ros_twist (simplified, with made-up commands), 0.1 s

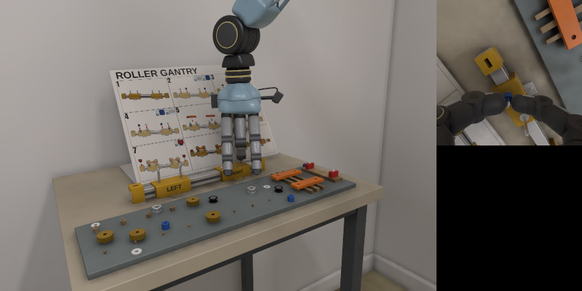R 700 -472 50, -1 0 -100, -13 99 0, 5, tips 0 -16 158, 30 110 168, 0 12 161, -30 111 168. Camera 618 261 272, 18 -95 -26, -98 -17 -5

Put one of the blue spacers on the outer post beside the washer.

twist: {linear: {x: 0.000, y: -0.001, z: -0.023}, angular: {x: 0.00, y: 0.00, z: 0.00}}
gripper: {position: 0.000}
thumb: {thumb_x: 0.000, thumb_y: 0.000, thumb_z: 0.000}
index: {index_x: 0.000, index_y: 0.000, index_z: 0.000}
middle: {middle_x: 0.000, middle_y: 0.000, middle_z: 0.000}
ring: {ring_x: 0.000, ring_y: 0.000, ring_z: 0.000}
